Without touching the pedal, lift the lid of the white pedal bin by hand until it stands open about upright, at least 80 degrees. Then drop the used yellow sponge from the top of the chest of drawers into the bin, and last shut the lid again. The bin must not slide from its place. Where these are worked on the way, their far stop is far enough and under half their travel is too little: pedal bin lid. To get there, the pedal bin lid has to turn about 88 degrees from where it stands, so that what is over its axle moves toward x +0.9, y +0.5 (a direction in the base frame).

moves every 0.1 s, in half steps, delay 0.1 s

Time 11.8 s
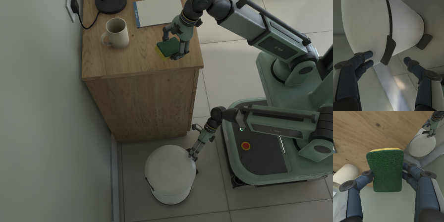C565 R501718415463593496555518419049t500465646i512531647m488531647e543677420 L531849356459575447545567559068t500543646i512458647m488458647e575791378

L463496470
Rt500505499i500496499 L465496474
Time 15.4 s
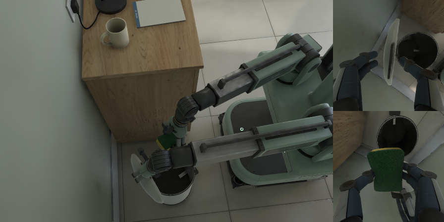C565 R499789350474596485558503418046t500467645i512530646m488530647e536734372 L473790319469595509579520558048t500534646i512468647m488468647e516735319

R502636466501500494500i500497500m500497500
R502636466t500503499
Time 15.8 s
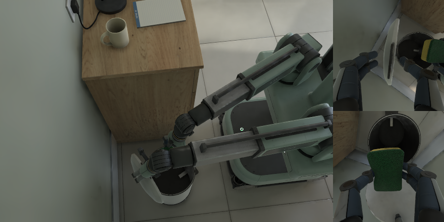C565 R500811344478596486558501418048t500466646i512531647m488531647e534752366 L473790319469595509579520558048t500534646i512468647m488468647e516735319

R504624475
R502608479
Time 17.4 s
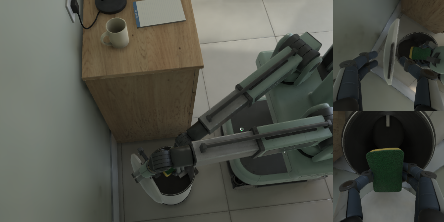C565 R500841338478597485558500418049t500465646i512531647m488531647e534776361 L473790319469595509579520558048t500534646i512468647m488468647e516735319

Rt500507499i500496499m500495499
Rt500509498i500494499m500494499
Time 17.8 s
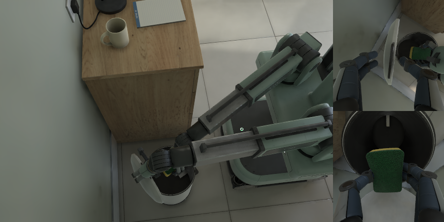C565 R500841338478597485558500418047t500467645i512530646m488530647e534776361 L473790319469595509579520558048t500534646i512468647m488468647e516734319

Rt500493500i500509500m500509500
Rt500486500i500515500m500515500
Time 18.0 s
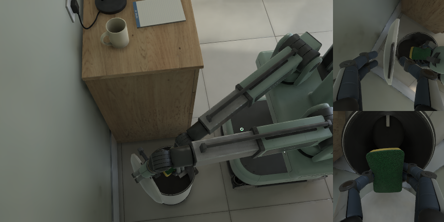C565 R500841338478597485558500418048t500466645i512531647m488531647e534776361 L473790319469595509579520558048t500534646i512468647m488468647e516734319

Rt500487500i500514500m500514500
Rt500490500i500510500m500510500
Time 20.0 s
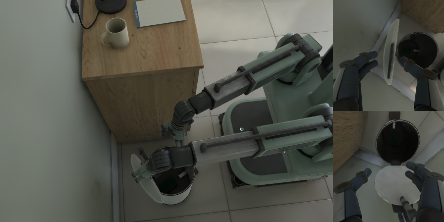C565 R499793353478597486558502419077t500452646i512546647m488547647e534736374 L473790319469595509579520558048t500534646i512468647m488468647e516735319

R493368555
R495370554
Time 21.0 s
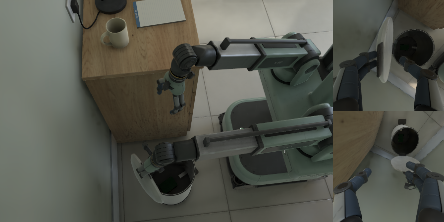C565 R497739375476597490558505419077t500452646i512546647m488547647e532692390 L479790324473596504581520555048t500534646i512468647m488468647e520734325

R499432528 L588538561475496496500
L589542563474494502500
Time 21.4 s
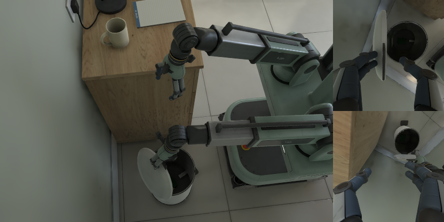C565 R497727381475597491558507419077t500452646i512546647m488547647e531681393 L491795332476597493581524553049t500534646i512468647m488468647e533739340

L583564555474490515500
L581574552475488514500t500501500i500498500m500499500
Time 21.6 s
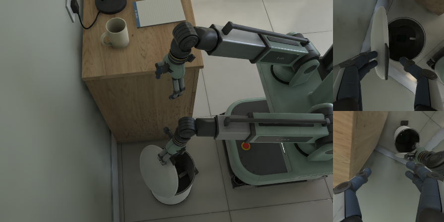C565 R497726381475597491558507419077t500452646i512546647m488547647e531680393 L500800338473595483579532552049t500534646i512468647m488468647e541744348

L575582547478484511500
L569590543482480509500t500503500i500496500m500497500
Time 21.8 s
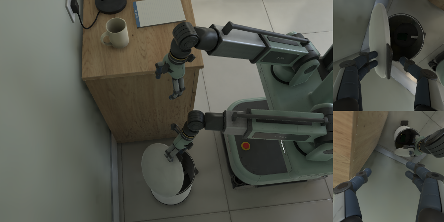C565 R497726381475597491558507419077t500452646i512546647m488547647e531680393 L507806342470592475576539552049t500534646i512468647m488468647e550750355

L560600537482478513500i500497500m500497500
L553608531483478518500t500505500i500495500m500494500
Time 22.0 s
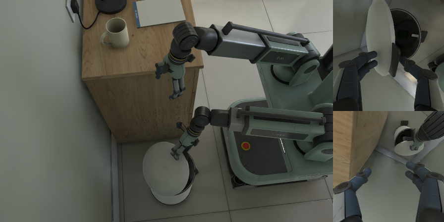C565 R497726381475597491558507419077t500452646i512546647m488547647e531680393 L513813346469589468572544553051t500535646i512467647m488467647e556756361

L544614525484480522500
L536614518485480524500t500506499i500495500m500495500
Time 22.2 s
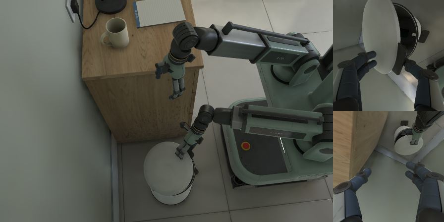C565 R497726381475597491558507419077t500452646i512546647m488547647e531680393 L517822348467586461566550555055t500537646i512465647m488465647e561765366

L526608511488480524500t500505499i500496500m500496500
L518596504491482522500t500505499i500496500m500496500
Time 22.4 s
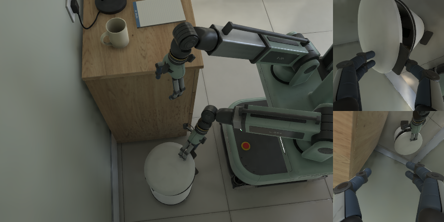C565 R497726381475597491558507419077t500452646i512546647m488547647e531680393 L520831350464582455560557556061t500540646i512462647m488462647e565774370

L510576500493486518500t500504500
L507556500495490514500t500502500
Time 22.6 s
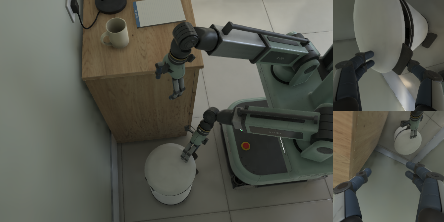C565 R497726381475597491558507419077t500452646i512546647m488547647e531680393 L522840350461578451553563557067t500544645i512460647m488459647e567782373

L506536501
L511524504t500498500
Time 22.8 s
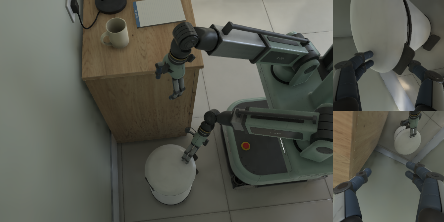C565 R497726381475597491558507419077t500452646i512546647m488547647e531680393 L523845350460575448548566558071t500547645i512459647m488458647e568788374

L525514516501498502500
L543502531t500497500
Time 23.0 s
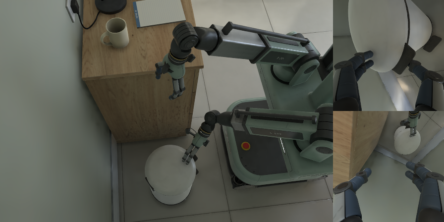C565 R497726381475597491558507419077t500452646i512546647m488547647e531680393 L523848350459574447546567558071t500547645i512458647m488458647e569791375

L553480551
L553458568
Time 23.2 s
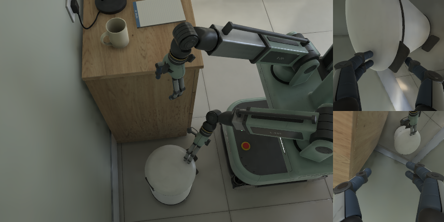C565 R497726381475597491558507419077t500452646i512546647m488547647e531680393 L526848352459574447546567559070t500545645i512458647m488458647e571791376

L545440577
L535434574
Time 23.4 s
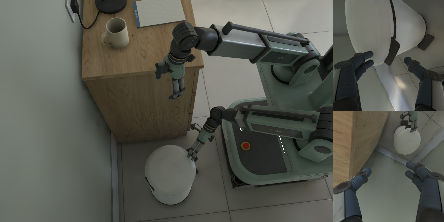C565 R497726381475597491558507419077t500452646i512546647m488547647e531680393 L530846357459574447545567559069t500544645i512458647m488458647e575789379

L521452552
L512472529
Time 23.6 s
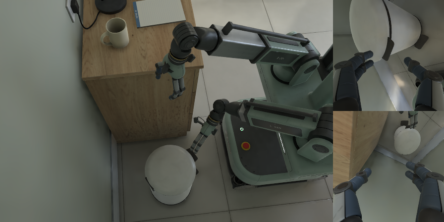C565 R497726381475597491558507419077t500452646i512546647m488547647e531680393 L534841364459574447545567559069t500544645i512458647m488458647e578785384

hold
hold
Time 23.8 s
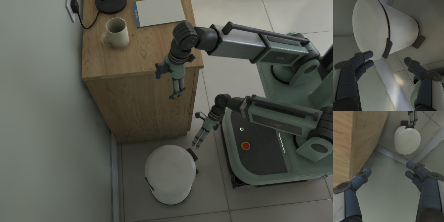C565 R497726381475597491558507419077t500452646i512546647m488547647e531680393 L535838367459574447545567559069t500544645i512458647m488458647e579782387

hold
hold
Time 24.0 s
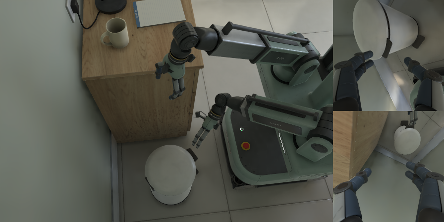C565 R497726381475597491558507419077t500452646i512546647m488547647e531680393 L535837367459574447545567559069t500544645i512458647m488458647e579782387

L499500498
hold
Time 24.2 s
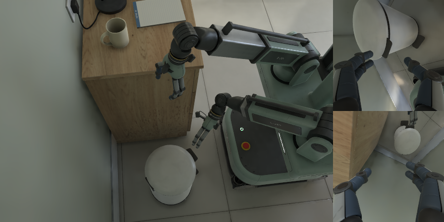C565 R497726381475597491558507419077t500452646i512546647m488547647e531680393 L535837367459574447546567559069t500544645i512458647m488458647e579782387

hold
hold
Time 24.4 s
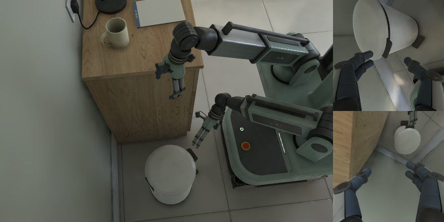C565 R497726381475597491558507419077t500452646i512546647m488547647e531680393 L535837367459574447546567559069t500544645i512458647m488458647e579782387

hold
hold
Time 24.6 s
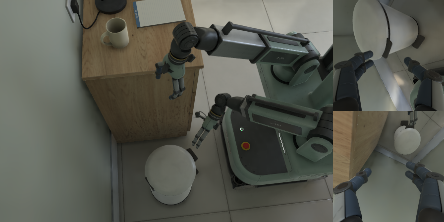C565 R497726381475597491558507419077t500452646i512546647m488547647e531680393 L535837367459574447546567559069t500544645i512458647m488458647e579782387

done
